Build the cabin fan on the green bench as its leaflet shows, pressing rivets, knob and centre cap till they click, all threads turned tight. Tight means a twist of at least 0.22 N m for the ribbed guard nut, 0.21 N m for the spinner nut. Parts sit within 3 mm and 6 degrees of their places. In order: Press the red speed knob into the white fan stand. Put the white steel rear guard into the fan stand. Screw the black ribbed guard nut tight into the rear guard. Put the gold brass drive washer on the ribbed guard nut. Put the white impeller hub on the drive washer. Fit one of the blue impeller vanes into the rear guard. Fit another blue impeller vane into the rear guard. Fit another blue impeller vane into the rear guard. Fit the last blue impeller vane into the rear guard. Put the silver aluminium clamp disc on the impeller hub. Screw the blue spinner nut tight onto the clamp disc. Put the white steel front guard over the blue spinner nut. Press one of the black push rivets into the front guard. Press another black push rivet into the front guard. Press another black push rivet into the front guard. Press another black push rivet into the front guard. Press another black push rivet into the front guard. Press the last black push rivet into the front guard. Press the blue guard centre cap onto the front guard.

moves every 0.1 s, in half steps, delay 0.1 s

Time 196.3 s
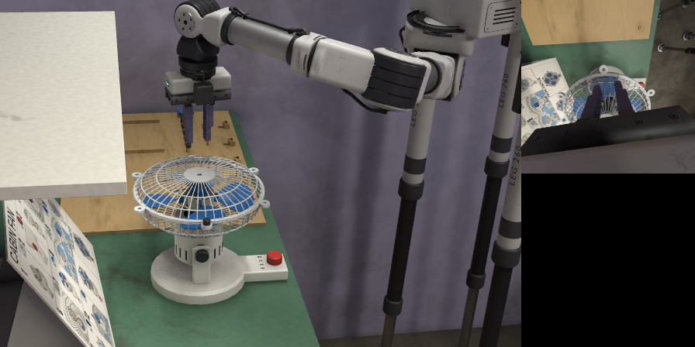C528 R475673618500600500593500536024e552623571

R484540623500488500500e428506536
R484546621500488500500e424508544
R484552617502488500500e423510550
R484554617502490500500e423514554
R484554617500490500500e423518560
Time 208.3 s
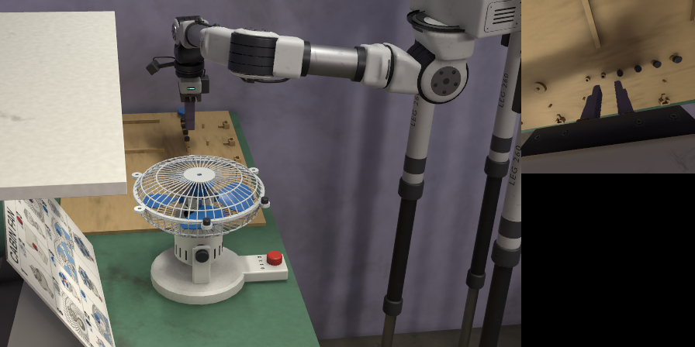C528 R463714719500600500485500599024e499640640

R493522512500498500500
R498512502
hold
hold
hold
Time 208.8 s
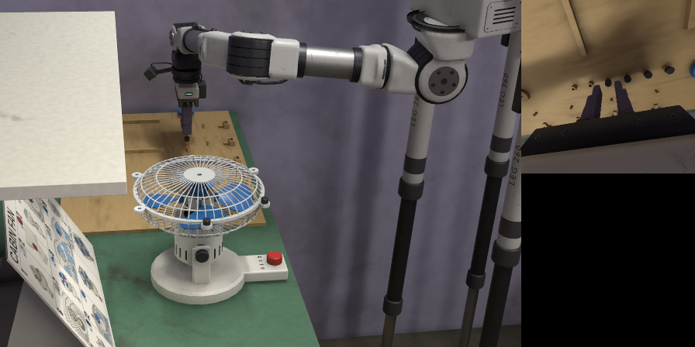C528 R461718722500600500483500599024e499642643

R500514500
R500526500
R500530500
R500524500500502500476
R500514500
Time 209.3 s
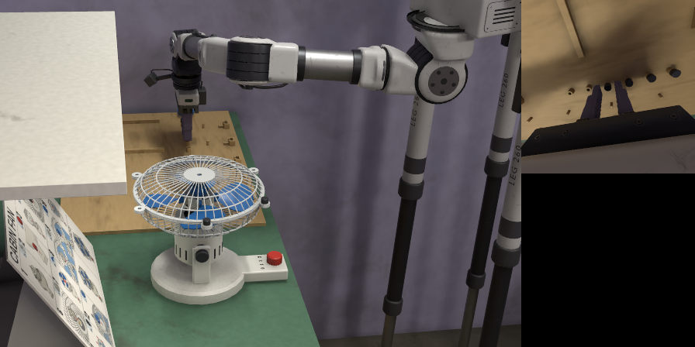C528 R461723722500600500484500599024e499645643

hold
hold
hold
hold
R500498500
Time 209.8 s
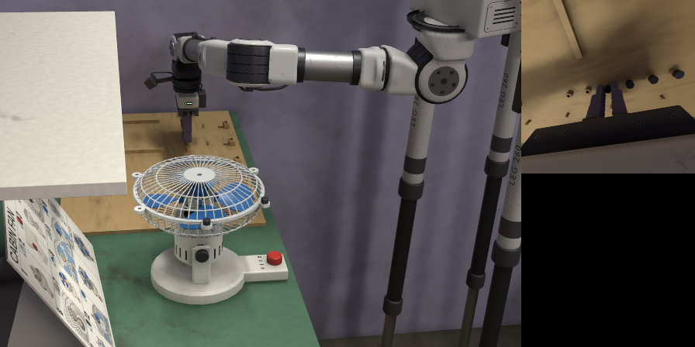C528 R461724722500600500484500599012e499646643

R500484500
R500464498
R502446492500498500500e505464484
R507436480500496500500e507454472
R517442449500492500500e513456441
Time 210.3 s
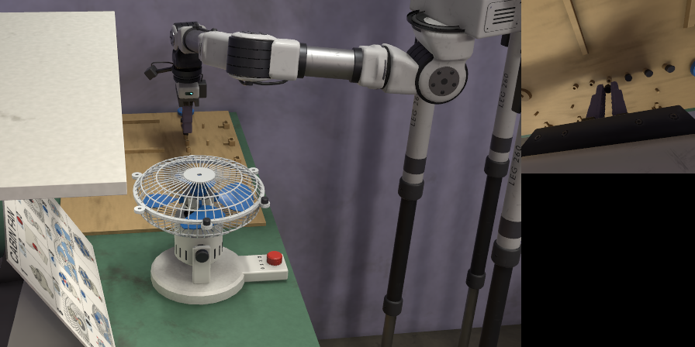C528 R462716721500600500484500599012e499642642

R530452415500490500500e521464409
R538456392500486500500e532460391
R540454384500486498500e544458384
R542454382500484498500e554458387
R542454382500484498500e562460393
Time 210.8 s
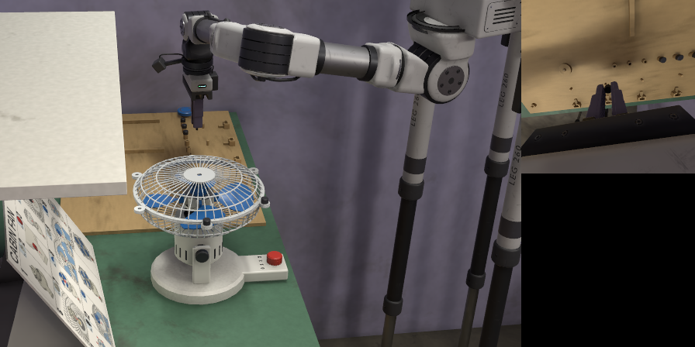C528 R471702694499600500472499596012e509629613

R542454380500484498500e571462395
R542452380500484498500e579464402
R542454380500484500500e587468408
R542454382498486500500e591492407
R542454380500486498500e595512409
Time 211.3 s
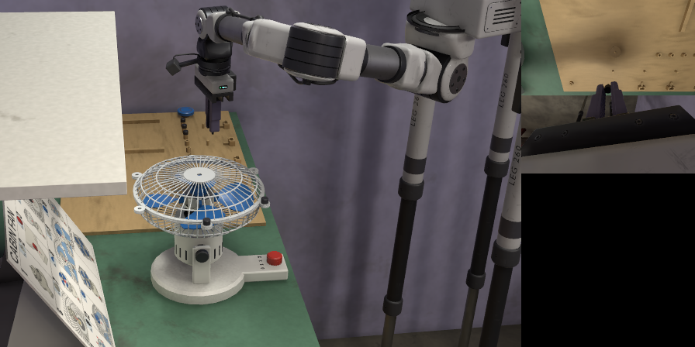C528 R481692666499600500460499592012e525621592

R542454380500484498500
R542454380500484498500
R542454380498484500500
R542454380500484500500e617490452
R542456380500484498500e614490462
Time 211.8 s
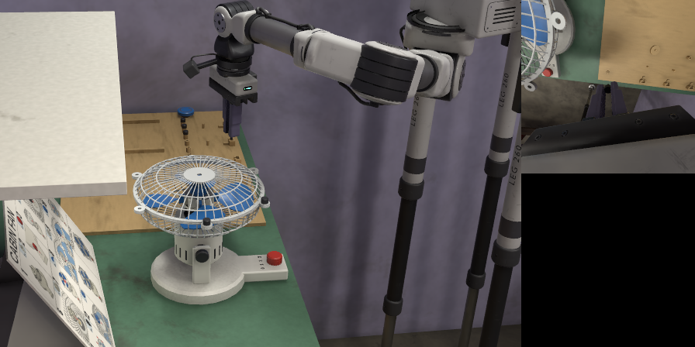C528 R493679632499600500446499584012e558621569

R542464384500486498500e606498471
R538474392500486500500e595504479
R531490411498488500500e575508486
R523504433498492498500e553510491
R514518463
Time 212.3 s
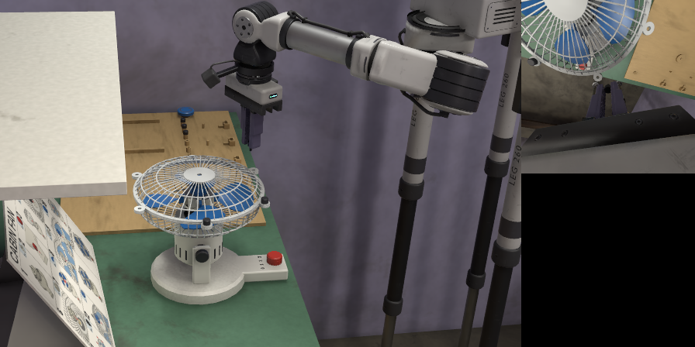C528 R501673609499600500438500578012e578621564

R505522484500498500500
hold
hold
R500500500
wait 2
R500506500
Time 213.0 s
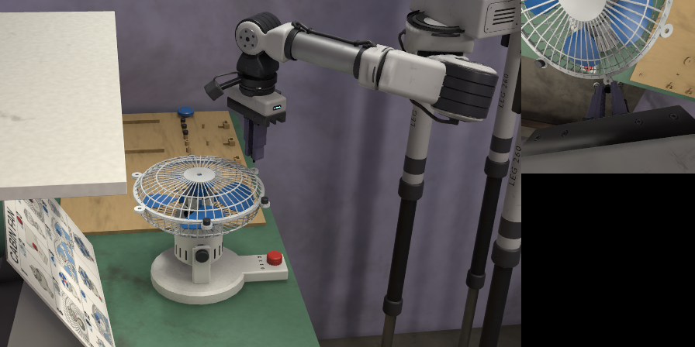C528 R502676605500600500437500578012e582624562

R500516500
R500520500
R500518500
R500516500
R500516500
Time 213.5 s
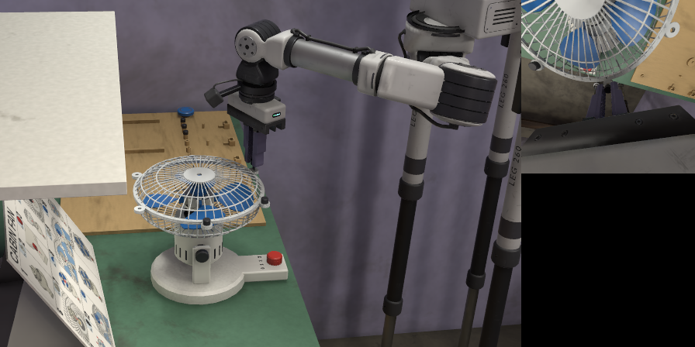C528 R502680605500600500437500578012e582625562

R500514500
R500514500
R500514500
R500516500
R500518500
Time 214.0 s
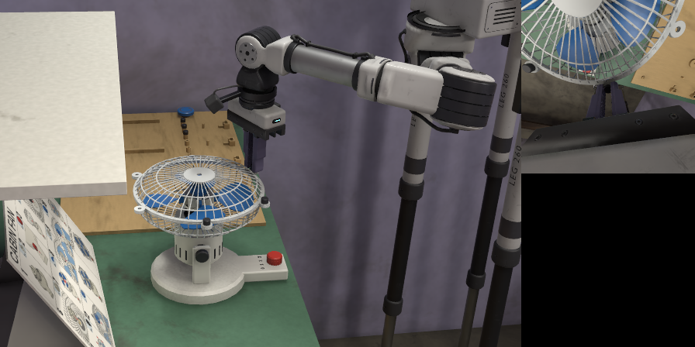C528 R502683605499600500437500578012e582627562

hold
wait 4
R500504500
R500496500500500498512
R500494500
hold
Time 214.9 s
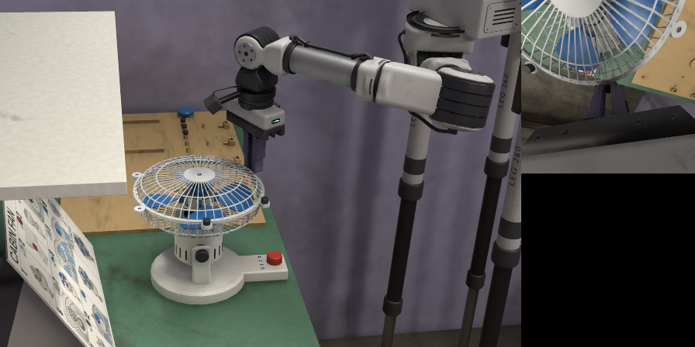C528 R502683605500600500437500578015e581627562

hold
R500496500
R500484500
R500470502
R498466506
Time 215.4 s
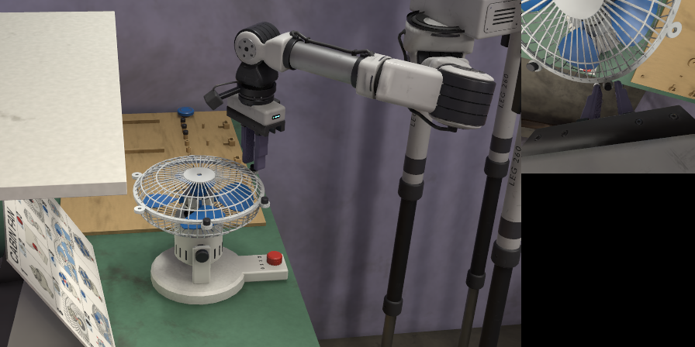C528 R502679605500600500437500577024e582626562

R495472516500504500500
R486484543500510500500e468486506
R474496573500518500500e441486511
R465510598500524500500e413490518
R460522614500528500500e397496525
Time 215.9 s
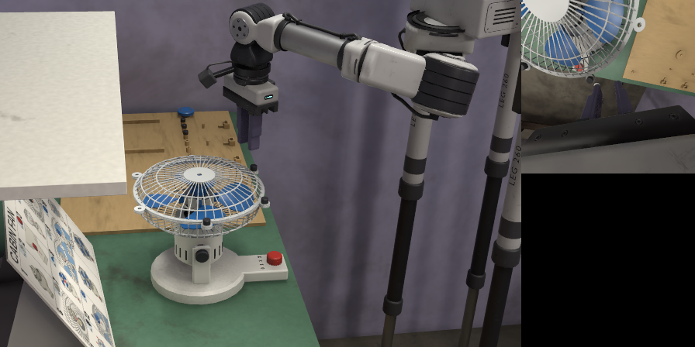C528 R498675616499600500444500583024e575623564

R460532618500528500500e388502534
R460538618502528500500e388510542
R460542618502528500500e387514550
R460542618500528500500e389516558
R460542618500528500500e392518567
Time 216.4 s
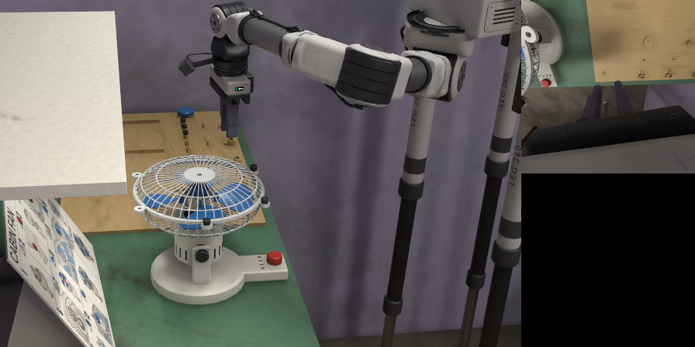C528 R487685650500600500469500595024e540624577

R460542618500528502500e398522575
R460542616502528502500e406522581
R460544616502528500500
R458544616500528500500
R460544616500528500500e425532600
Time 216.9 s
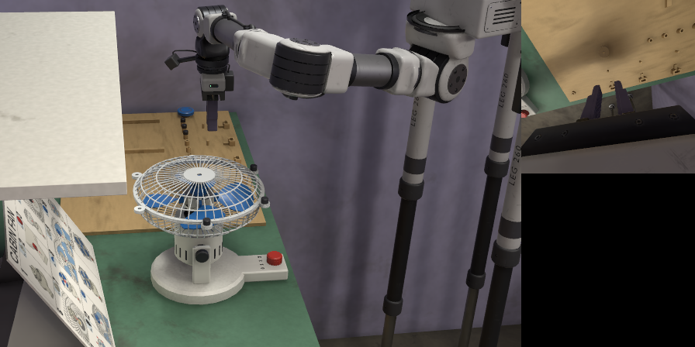C528 R477696681501600500494500600024e515631600

R458542616500528502500e434526607
R460542616502528502500e445532605
R460544616502526502500e452536610
R458544614500526500500e460536616
R458542610500526502500e470532615
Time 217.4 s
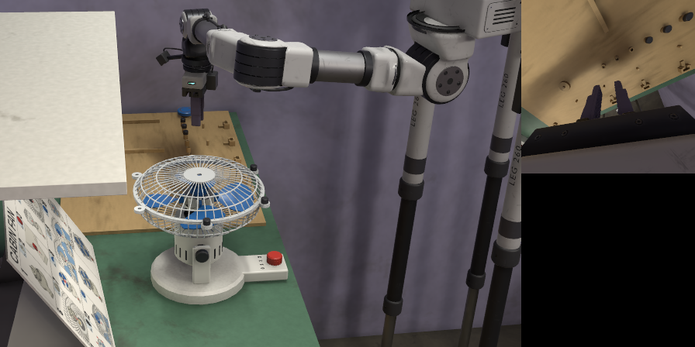C528 R467707711501600500519500598024e501639629

R463538604500526502500e480532609
R470536585502522502500e487532593
R477534563502516500500e494524572
R484530535e498520542
R491522514500504502500
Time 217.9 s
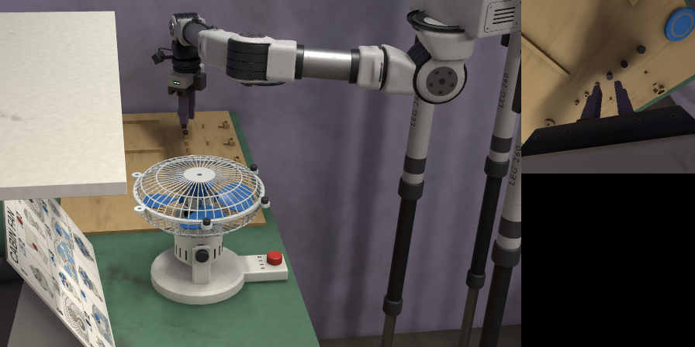C528 R460716732501600500535500594024e499646651

R496514500
hold
hold
hold
R500514500
R500528500502498500500
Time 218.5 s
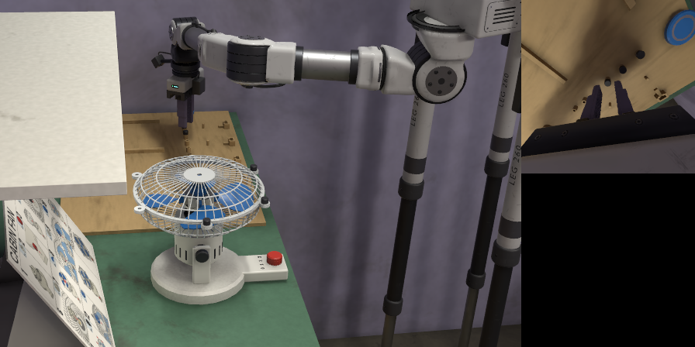C528 R460718732500600500536500593024e499648651

R500532500
R498524498500500500476
R500514498
hold
hold
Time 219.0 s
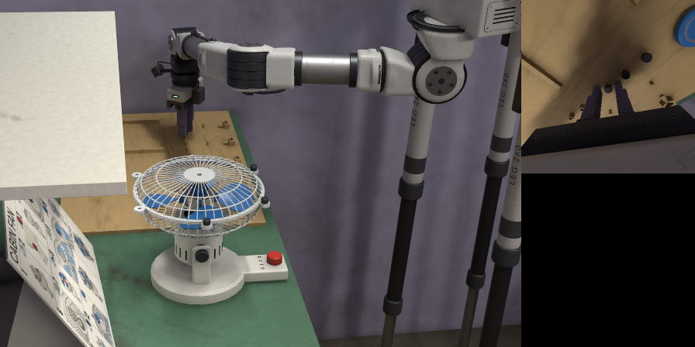C528 R460724731500600500535500594024e499651651

hold
hold
R500498502
R500484502
R500466500
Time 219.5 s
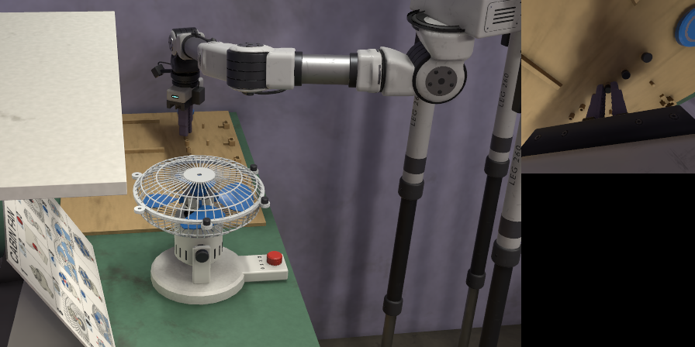C528 R460724731500600500535500594012e499651651

R500448494
R501440482500504500500e501466476
R504444452500512500500e503460450
R510454420500520498500e508466416
R513458397502526498500e513474397
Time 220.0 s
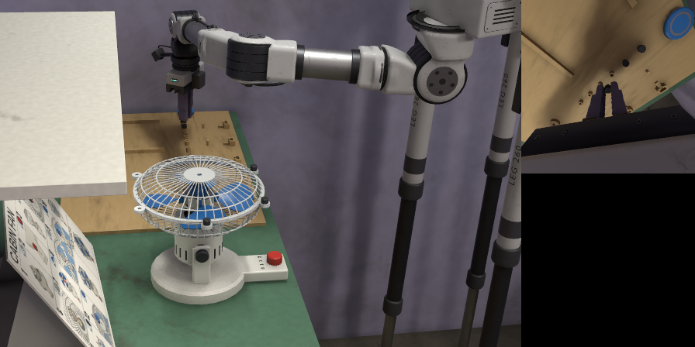C528 R461711725499600500541500591012e499643641

R514456385500530498500e524472387
R514456381500532498500e532474387
R514456381500532498500e537476394
R514454379500532498500e545476396
R514454379500532500500e551480400
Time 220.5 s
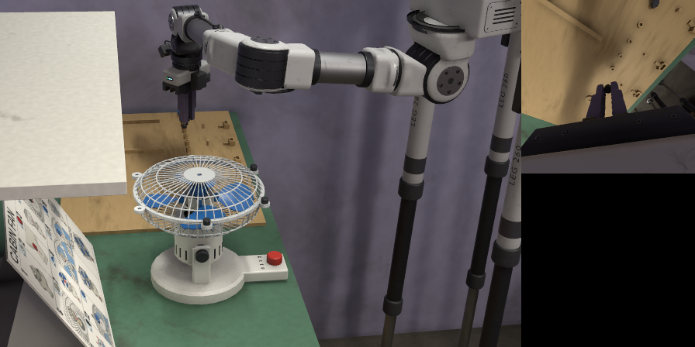C528 R464700695500600501564499577012e508636612

R514454379500530500500e557480407
R514456381500530498500e561482413
R516456381498532498500e564484419
R516456379498532500500e568488423
R514456379500532500500e572492428
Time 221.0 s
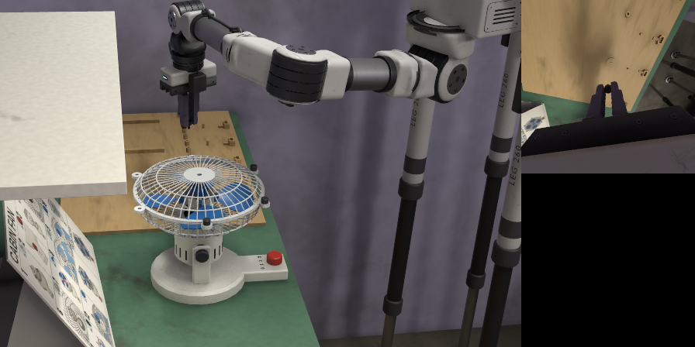C528 R467689666500600501581499558012e520632593

R514456381500530498500e571492436
R514456381500530498500e571492444
R514456383500530500500e571492450
R514460389500530500500e566494457
R513468401500526500500
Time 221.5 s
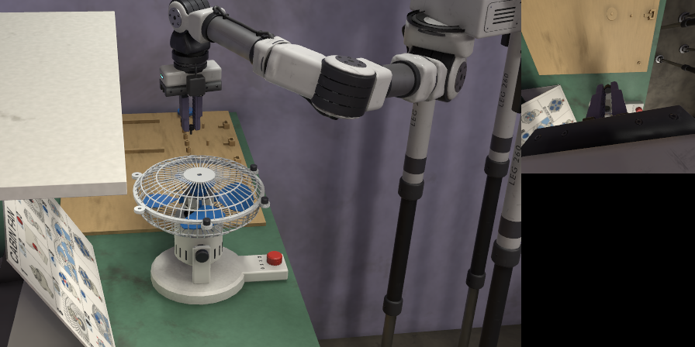C528 R471676632500600501595500531012e542630574

R510484418498520500500
R507502440498516500500
R504516466
R501520486500504500500
R500514498
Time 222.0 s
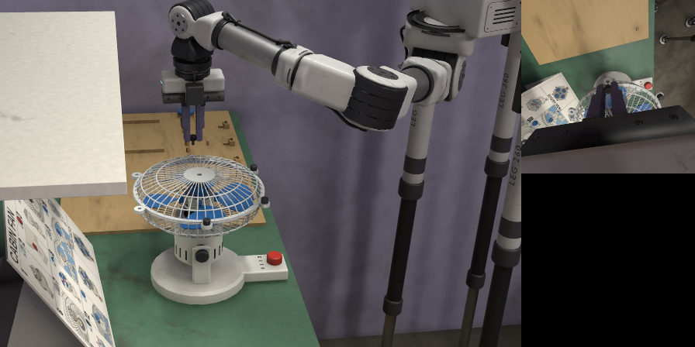C528 R473675616500600500599500517012e549633569

hold
hold
hold
R500504500
R500512498
R500518498
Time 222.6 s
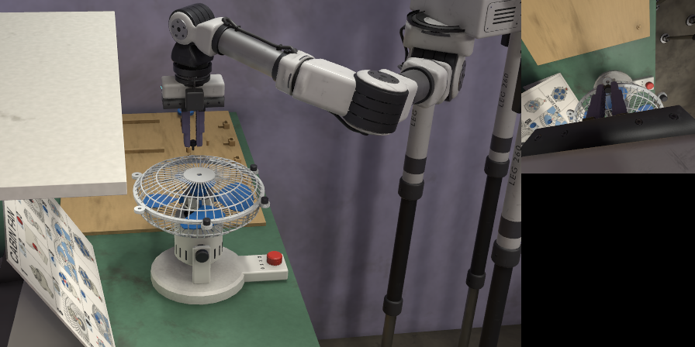C528 R473677616500600500599500516012e549634569

R500518500
R500516500
R500514500
R500514500
R500514500
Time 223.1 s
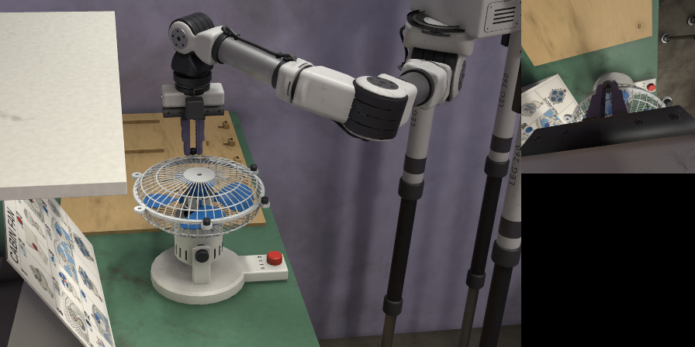C528 R473681616500600500599500516012e549636569

R500514500
R500514500
R500518500
hold
hold
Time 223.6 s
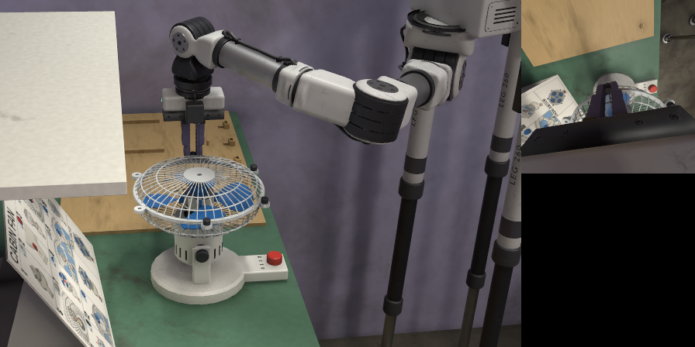C528 R473683616499600500599501516012e549637569

R502518500
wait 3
R502506500
R502498500500500498512
R502496502
hold
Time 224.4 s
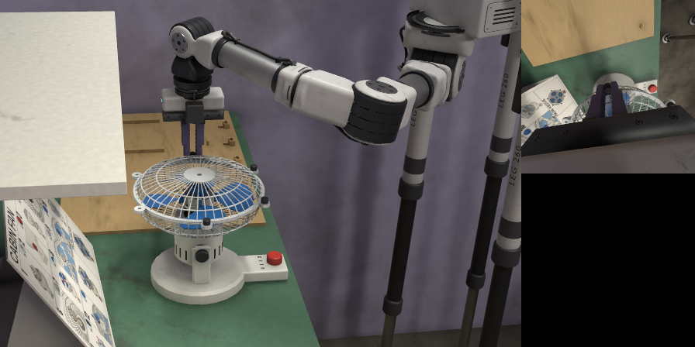C528 R473683616500600500599500517012e549637569

hold
hold
hold
R498498500
R498484500
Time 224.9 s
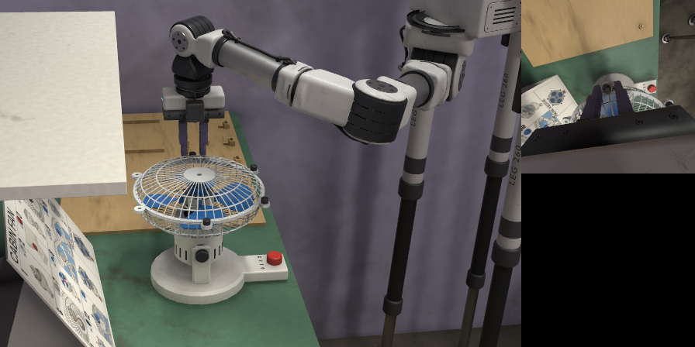C528 R473682616500600500599500516024e549637569

R500468502
R500464508
R497472520502498498500
R491488550504494500500e475488515
R490504584506490500500e461496522
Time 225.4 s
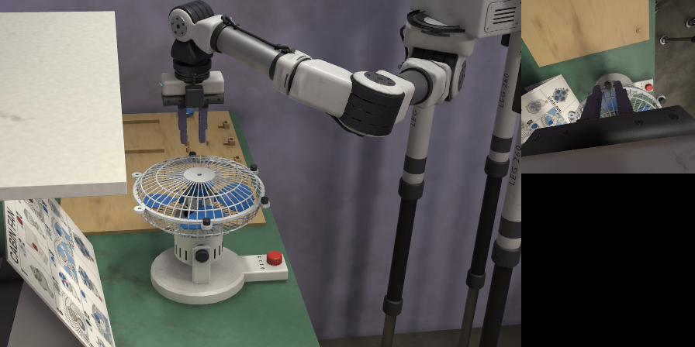C528 R473675619500600501598499517024e548634570

R486522609508486502500e448506529
R484536623510484503500e440518535
R483544627510484503500e438522539
R483544629510486503500e436518547
R483544629510486505500e437522549
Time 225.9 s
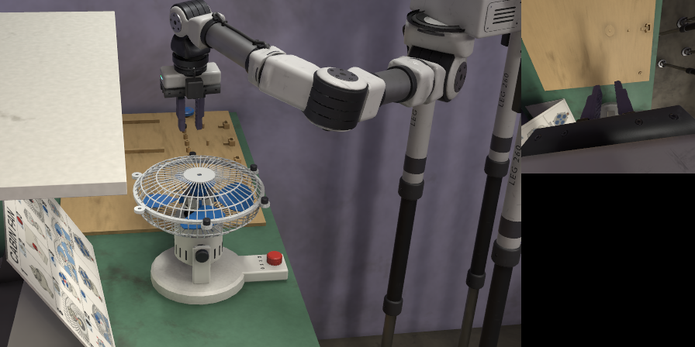C528 R469684652498600509595499531024e531637581

R483544627510484505500e437524555
R483544627510484505500e437522563
R483544627510484505500e441524565
R483542627510486505500e442524571
R483544627510486507500e446522575
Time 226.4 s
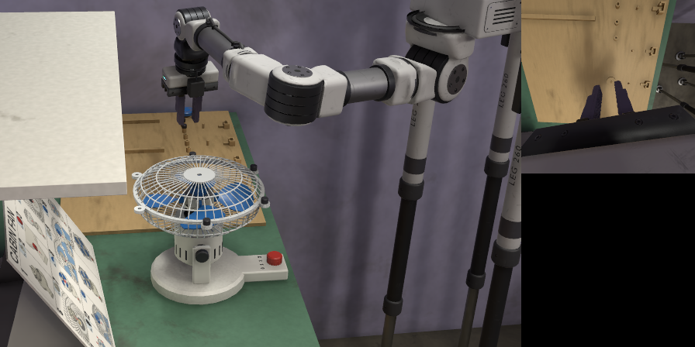C528 R465694682493598516590499543024e518641594

R482544627510484507500e450522580
R482544627510484507500
R482544625510484507500
R482544625508484506500e463526596
R482542621508486506500
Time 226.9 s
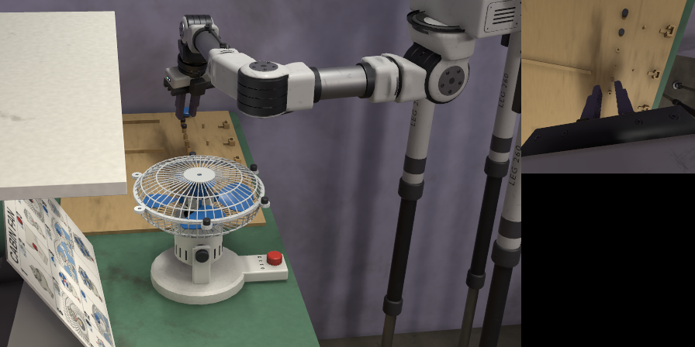C528 R461707719485596523583499556024e503649621

R482540615508486508500
R485536595508488506500e484522581
R488534573506492506500e491512562
R492530542504494504500e496514536
R495526516
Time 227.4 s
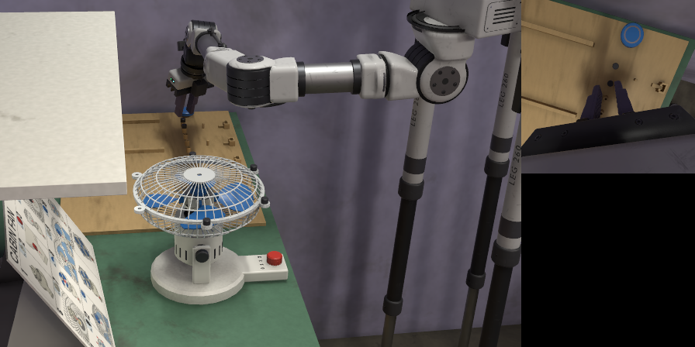C528 R458715741479594527578499563024e499654639

R498514502
hold
hold
hold
R498514498
R498526498498502502500
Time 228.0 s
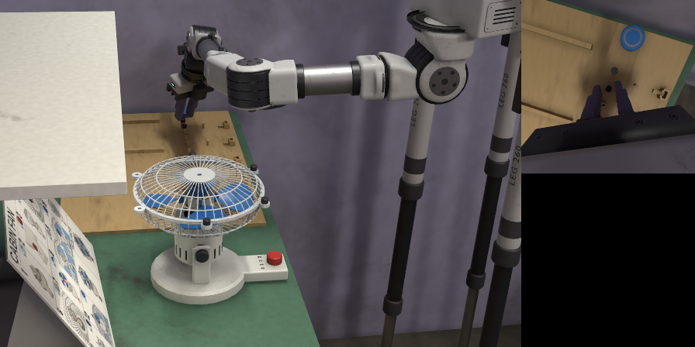C528 R458718742478594527577499564024e499656641

R498530498
R500522500500500500476
R500514500
hold
hold
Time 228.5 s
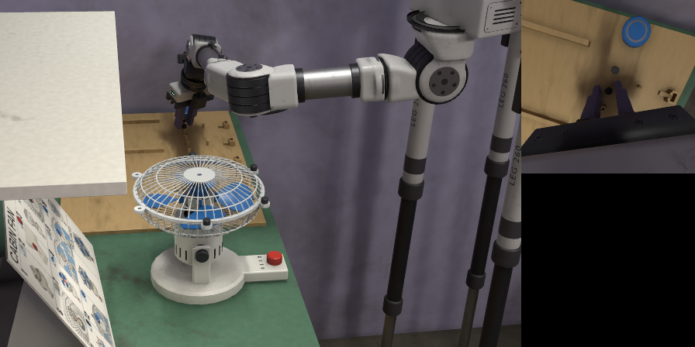C528 R457723741478594526577500563024e499659641

hold
hold
R500496498
R500484500
R498468500e498476498
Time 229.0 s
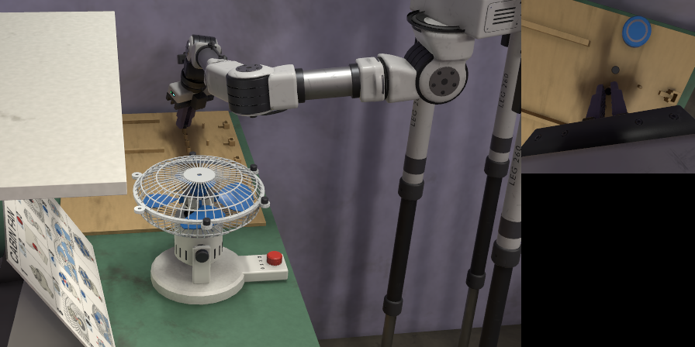C528 R457723741478594526577500563012e499659641

R498450494
R499440482500498500500
R497446450500496500500
R494458418500492500500
R493462394500488498500e521478405
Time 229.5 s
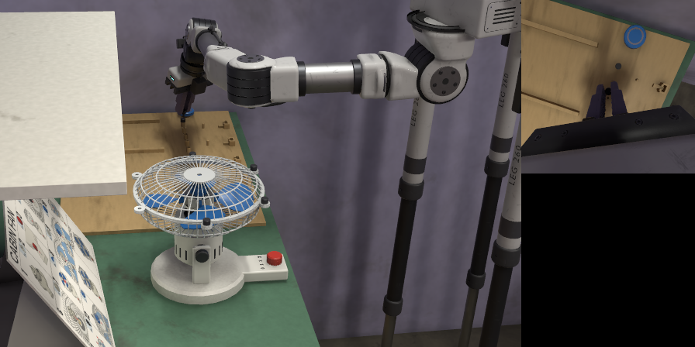C528 R457710734477594526576501565012e500652631

R494462384500488498500e527474401
R492460379500488500500e535476400
R492460377500488500500e541478404
R492460377500488500500e547482406
R492462377500488498500e548482416
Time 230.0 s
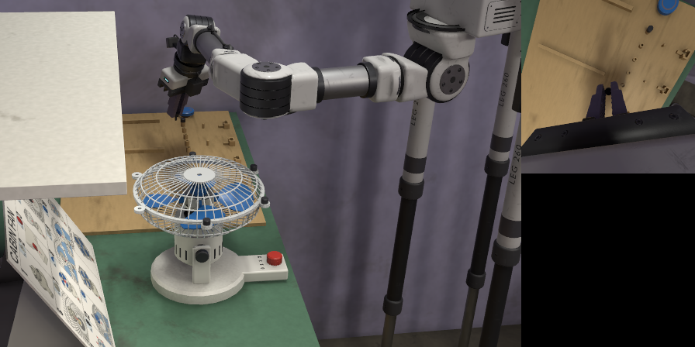C528 R455700703474594524568500573012e510646606

R492460379500486498500e554478419
R494462378498486500500
R492460377498488500500
R492460377500488500500
R492462377500486500500e561488441
